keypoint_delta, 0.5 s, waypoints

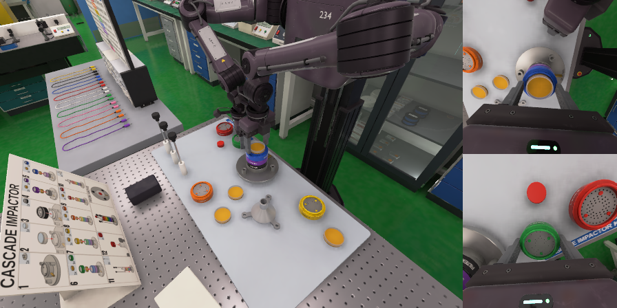R -4 623 723, 0 100 0, -15 0 99, 76. L 51 522 570, 0 100 -1, 83 1 55, 66. Base. Camera 652, -5 70 71, 100 7 0

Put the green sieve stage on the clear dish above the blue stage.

R502449495499499509502499490 L487474480504500503497500498 B500500500
